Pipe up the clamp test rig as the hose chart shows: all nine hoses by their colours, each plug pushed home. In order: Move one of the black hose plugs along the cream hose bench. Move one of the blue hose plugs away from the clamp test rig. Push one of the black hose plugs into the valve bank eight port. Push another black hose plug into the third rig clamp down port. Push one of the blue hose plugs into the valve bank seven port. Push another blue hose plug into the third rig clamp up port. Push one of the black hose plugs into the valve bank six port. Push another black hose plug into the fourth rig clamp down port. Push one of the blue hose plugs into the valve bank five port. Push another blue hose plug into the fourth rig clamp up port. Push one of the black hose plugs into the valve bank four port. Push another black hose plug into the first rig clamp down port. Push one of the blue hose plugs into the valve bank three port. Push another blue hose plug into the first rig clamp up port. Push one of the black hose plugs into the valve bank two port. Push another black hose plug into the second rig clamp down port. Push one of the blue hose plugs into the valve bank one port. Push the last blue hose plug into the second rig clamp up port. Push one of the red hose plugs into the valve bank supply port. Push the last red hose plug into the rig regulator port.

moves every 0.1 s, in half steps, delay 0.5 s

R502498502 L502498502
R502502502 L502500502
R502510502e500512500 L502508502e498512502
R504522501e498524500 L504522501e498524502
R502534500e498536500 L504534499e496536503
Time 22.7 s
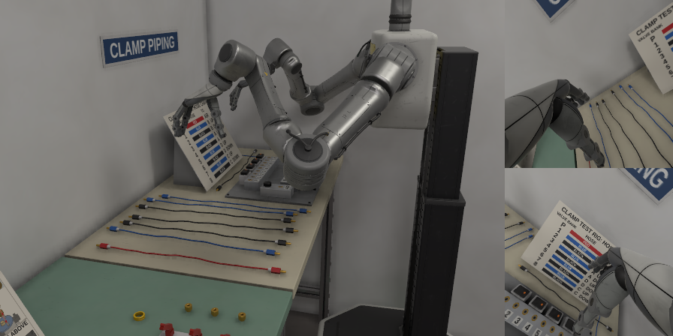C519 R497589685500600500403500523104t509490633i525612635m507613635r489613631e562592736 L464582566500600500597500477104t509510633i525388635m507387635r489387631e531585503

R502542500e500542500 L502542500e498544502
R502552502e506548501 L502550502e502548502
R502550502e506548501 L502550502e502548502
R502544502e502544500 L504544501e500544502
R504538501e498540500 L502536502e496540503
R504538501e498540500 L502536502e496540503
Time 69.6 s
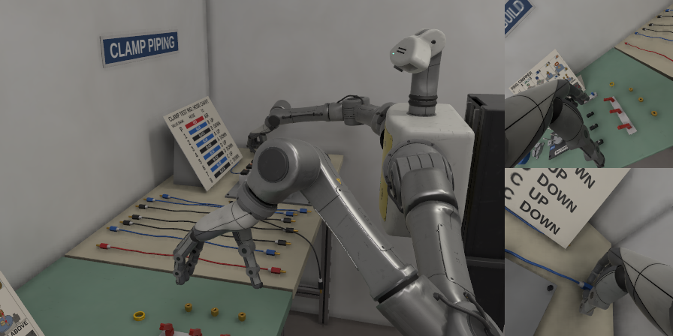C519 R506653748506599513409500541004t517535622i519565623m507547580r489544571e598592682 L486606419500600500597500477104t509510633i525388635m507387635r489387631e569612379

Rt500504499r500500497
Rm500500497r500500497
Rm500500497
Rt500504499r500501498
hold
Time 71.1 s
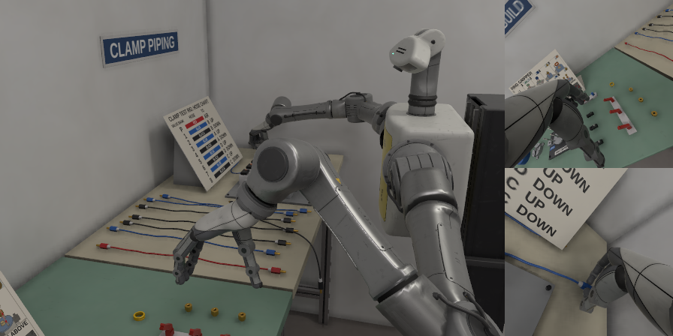C519 R510648747509598516413500549001t518538621i519562623m507548573r489544564e606586683 L486606419500600500597500477104t509510633i525388635m507387635r489387631e569612379

R579496474496538501500t500506498i501493497
R579498474496536503500
R581500474496536503500
R581500474496538503500t500507498
R581502474496538503500
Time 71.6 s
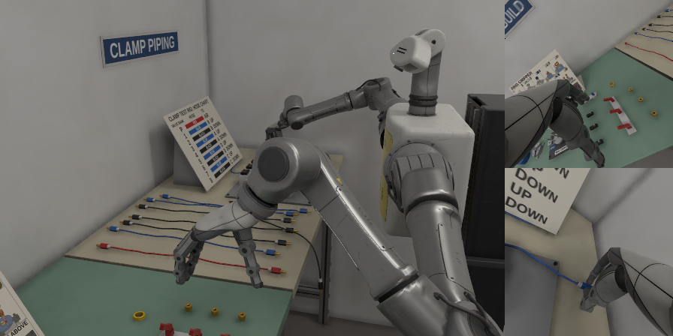C519 R530646740511599512433499575000t518539622i519562623m507549569r489546561e622571681 L486606419500600500597500477104t509510633i525388635m507387635r489387631e569612379

R581502474499538504500
R583504473499538504500e505440473
R583504473497538505500e506450475
R583506473497538505500t500507497m500500499
R581506474499536504500t500507497
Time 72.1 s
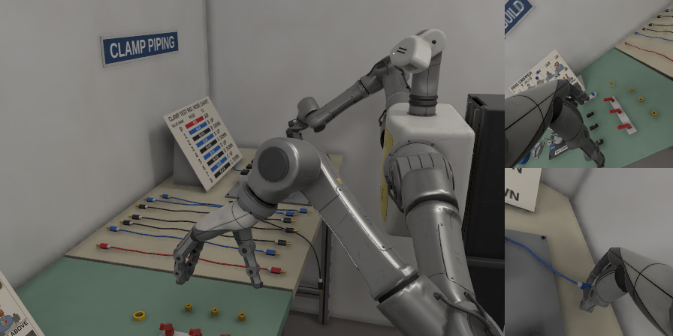C519 R550646733511599505462499593000t518538622i519562623m507549568r489546561e626551675 L486606419500600500597500477104t509510633i525388635m507387635r489387631e569612379

R575510477498532502500t500507497
R565514478498528502500t500507498
R550520483498520500500t500506498
R534522488498512500500t500505498i501495498
R521518494t500505498
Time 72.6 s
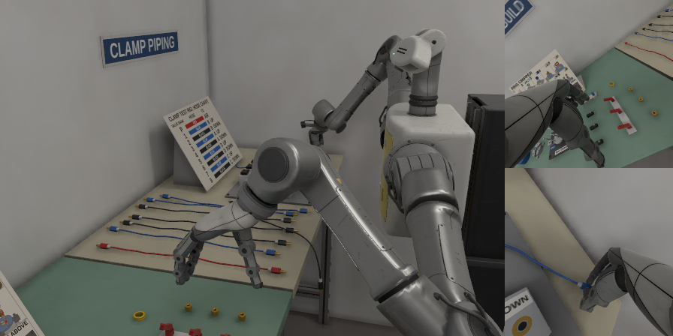C519 R571648725507600501496499600000t518539622i519562623m507549568r489546561e627537668 L486606419500600500597500477104t509510633i525388635m507387635r489387631e569612379

R510508498500502498500t499502499i500498499m500500501
Rt499502499m500499503r500499501
Rt499503499i500497499r500499502
Rt500504499i501496499
Rt500505499m500501500r499500500
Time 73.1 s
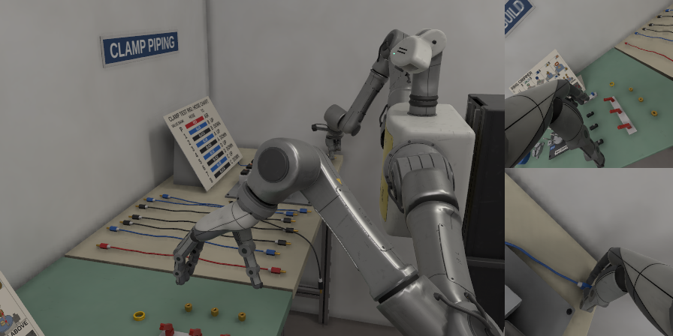C519 R584653721505600499514500599000t518539622i519562623m507549567r489546561e628535666 L486606419500600500597500477104t509510633i525388635m507387635r489387631e569612379

Rt500506498i501495498m500501499r500501499
Rt500503499i500497499m500500499
Rt500500499i500499500m500499500r501500501
Rt500499500i500501500m500499501r500499501
Rt500499500
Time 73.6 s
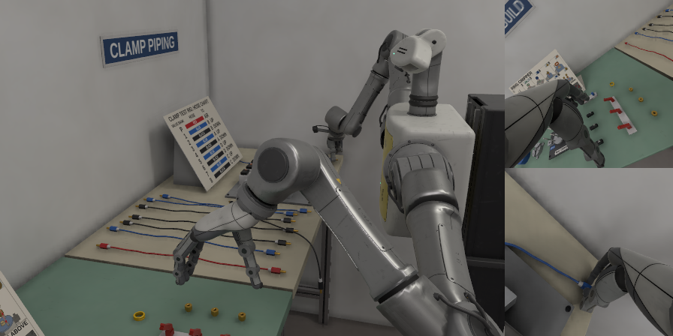C519 R585653721506600499515500599000t518538622i519562623m507548570r489545563e628535666 L486606419500600500597500477104t509510633i525388635m507387635r489387631e569612379

Rt500499500i500502500
Rt500498500
Rt499495500i499505500
R502500500500500502500t498492500i498509500m500500504r500499504
Rt499494501m500500507r500499506
Rt499497501m499500507r500499506
Ri500500501m499500505r500499504
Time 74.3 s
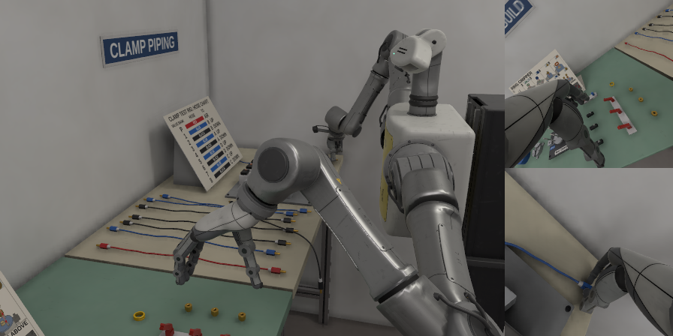C519 R585653721506600499515500599002t517537621i519563623m507547570r489545563e628535667 L486606419500600500597500477104t509510633i525388635m507387635r489387631e569612379

Rm500500503r500499503
Ri500499500m500500502
hold
Rm500500501
R500486500
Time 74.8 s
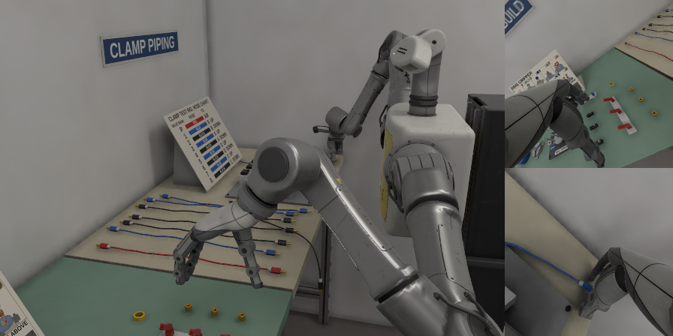C519 R585653721505600499515500599014t516529622i518573623m507547577r489544569e628535667 L486606419500600500597500477104t509510633i525388635m507387635r489387631e569612379

R500460500
R488440500
R460436501500498500500
R431444502500494502500
R412458505500494502500
R402468507501494504500
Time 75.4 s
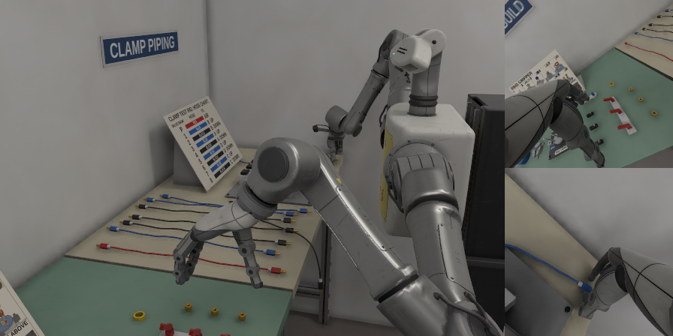C519 R584650721505600499515500599014t516529622i518572623m507547580r489543571e628532665 L486606419500600500597500477104t509510633i525388635m507387635r489387631e569612379

R400470507501492504500
R400472507501492504500
R399474503501492504500
R400478499501494504500
R400484495501494504500
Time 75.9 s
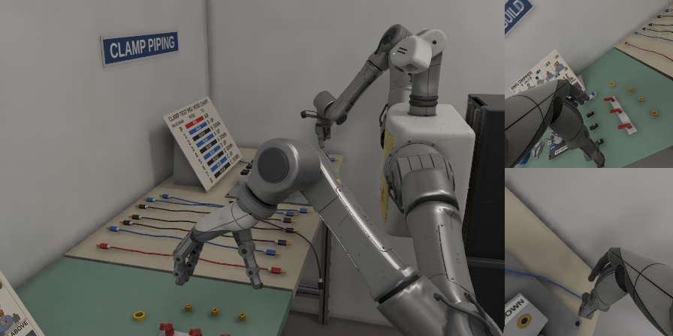C519 R566637722503600500511500599014t516529622i518572623m507547580r489543571e627533666 L486606419500600500597500477104t509510633i525388635m507387635r489387631e569612379

R398492487
R397498479502496502500
R396502472502494502500
R395502470502494500500
R395502470502494500500
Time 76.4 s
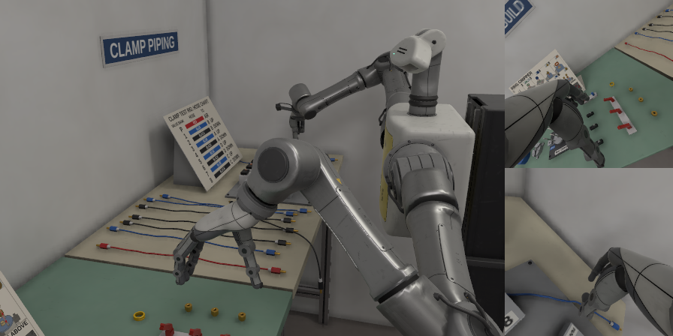C519 R539631723501600499505501600014t516529622i518572623m507547580r489543571e624562679 L486606419500600500597500477104t509510633i525388635m507387635r489387631e569612379

R396502472
R406512474502496502500
R423526477
R446538483e451524484
R472542489500498502500e474518490
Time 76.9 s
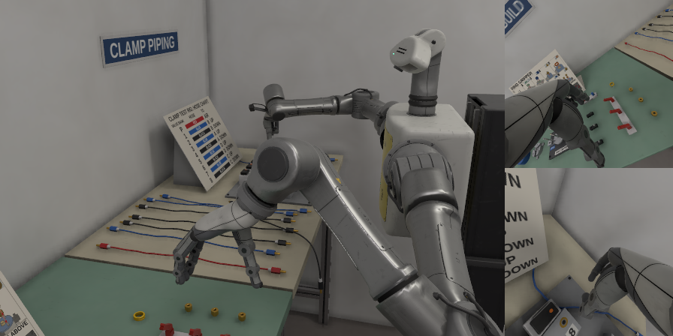C519 R511631716501600499500501600014t516529622i518572623m507547580r489543571e600590682 L486606419500600500597500477104t509510633i525388635m507387635r489387631e569612379

R491536495e491522493
R500522500e497514496
R502508502
hold
hold
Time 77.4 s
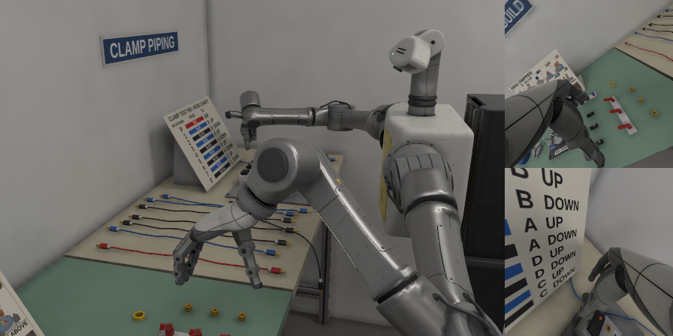C519 R493637711501600500498500600014t516529622i518572623m507547580r489543571e583598678 L486606419500600500597500477104t509510633i525388635m507387635r489387631e569612379

R505512505
R508524511
R508532513502500502500
R508534513
R505534507
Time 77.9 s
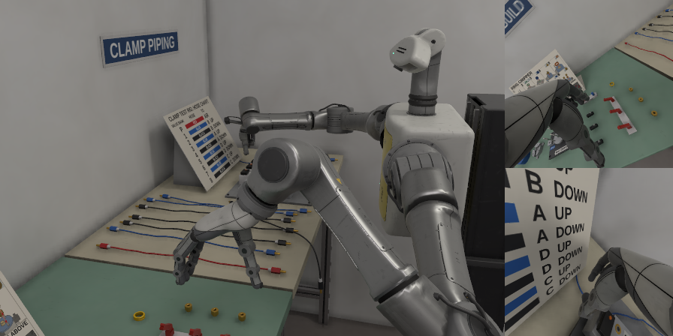C519 R492641711500600500498500600014t516529622i518572623m507547580r489543571e582600678 L486606419500600500597500477104t509510633i525388635m507387635r489387631e569612379

R503530504
R502524500
R504516501
R506506509
R508500521
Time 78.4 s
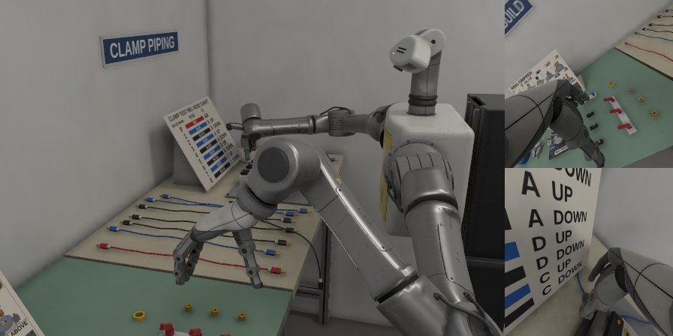C519 R494650714500600501498499600014t516529622i518572623m507547580r489543571e584603677 L486606419500600500597500477104t509510633i525388635m507387635r489387631e569612379

R509500531
R511500539
R512498545
R513498549t500501500i500501501
R513498551
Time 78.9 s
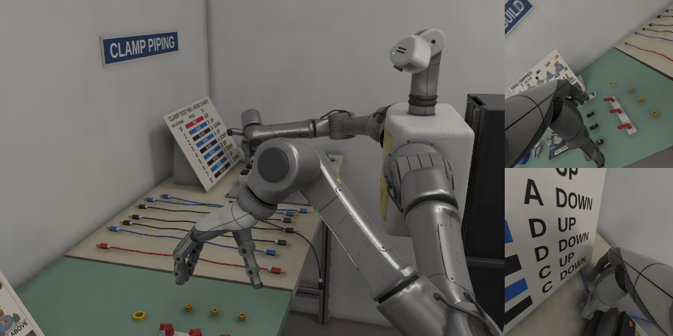C519 R494654716500600501498499600014t516529622i518571623m507547580r489543571e584605677 L486606419500600500597500477104t509510633i525388635m507387635r489387631e569612379

R511498549
R507500550e486492498
R505500550
R505498550
R502500548
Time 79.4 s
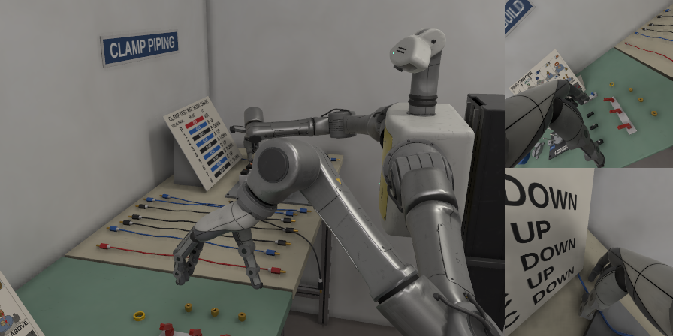C519 R497654728500600500498500600013t516530622i518572624m507547580r489543571e584604677 L486606419500600500597500477104t509510633i525388635m507387635r489387631e569612379

R498500549
R496500549
R494500550i499502501
R494500550
R495500543
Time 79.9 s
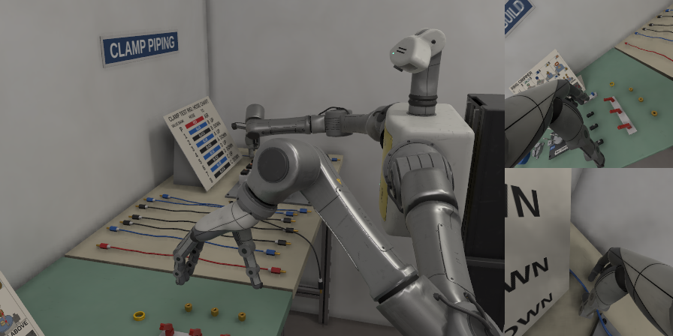C519 R498654741500600500498500600013t516530622i518571624m507547580r489543571e580603676 L486606419500600500597500477104t509510633i525388635m507387635r489387631e569612379

R496500537
R497500529
R499500520
R502498510
R503498504
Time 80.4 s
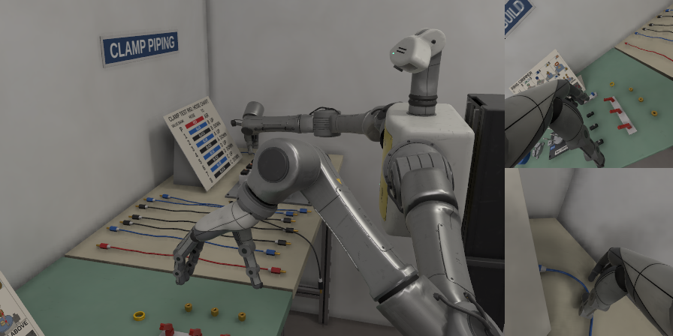C519 R496654754500600500497500600013t516530622i518571624m507547580r489543571e566602671 L486606419500600500597500477104t509510633i525388635m507387635r489387631e569612379

Ri499502500
hold
hold
hold
Ri499500500
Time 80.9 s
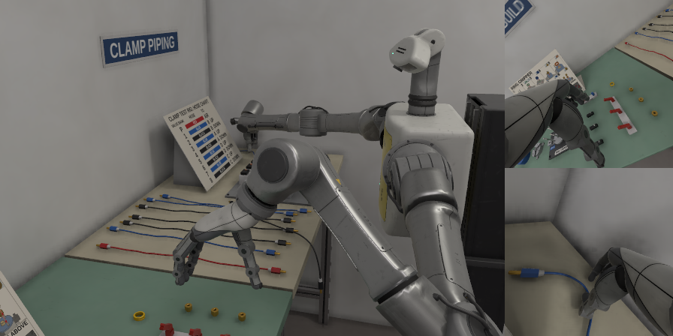C519 R495653759500600501497499600013t516530622i518572624m507547580r489543571e555599666 L486606419500600500597500477104t509510633i525388635m507387635r489387631e569612379

hold
Ri500499500
hold
hold
hold
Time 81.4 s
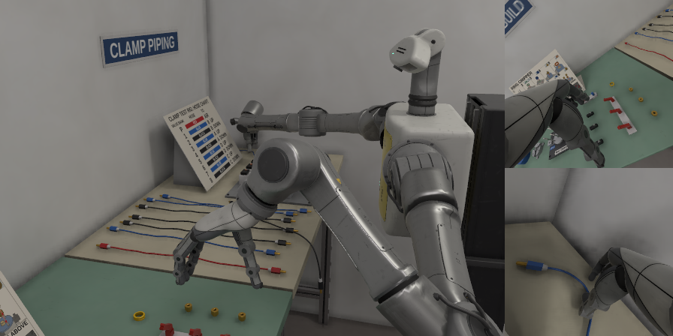C519 R495653759500600501498499600014t516530622i517573624m507547580r489543571e555599666 L486606419500600500597500477104t509510633i525388635m507387635r489387631e569612379

Ri500499500
hold
hold
Ri500499500
hold
